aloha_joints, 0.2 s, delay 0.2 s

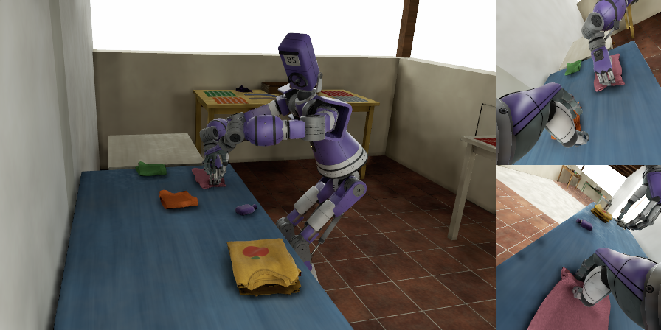R joints 95 16 -72 74 88 -63 -42, 536 70 817, 0 1 -100, 0 100 1, 7, tips 14 41 121, 21 62 124, 4 63 123, -13 62 121. L joints 132 60 -106 79 124 -58 -50, 578 292 944, 0 0 -100, -53 85 0, 36, tips 14 -21 124, 21 -72 125, 4 -72 126, -13 -73 121. Torso joints 373. Base. Camera 946 1940 1560, -27 -91 -32, -96 27 5
[2.300, 1.050, -1.856, 1.380, 2.169, -1.010, -0.868, 0.37, 0.014, -0.021, 0.124, 0.021, -0.072, 0.125, 0.004, -0.072, 0.126, -0.013, -0.073, 0.121, 1.664, 0.282, -1.263, 1.293, 1.530, -1.094, -0.725, 0.07, 0.014, 0.041, 0.121, 0.021, 0.062, 0.124, 0.004, 0.063, 0.123, -0.013, 0.062, 0.121, 0.373, 0.000, 0.000, 0.000]

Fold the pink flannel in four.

[2.300, 1.047, -1.856, 1.378, 2.170, -1.011, -0.868, 0.37, 0.015, -0.021, 0.124, 0.021, -0.072, 0.125, 0.004, -0.072, 0.125, -0.013, -0.072, 0.121, 1.657, 0.289, -1.265, 1.290, 1.531, -1.098, -0.735, 0.00, 0.019, 0.063, 0.110, 0.020, 0.047, 0.119, 0.004, 0.056, 0.121, -0.013, 0.059, 0.121, 0.372, 0.000, 0.000, 0.000]
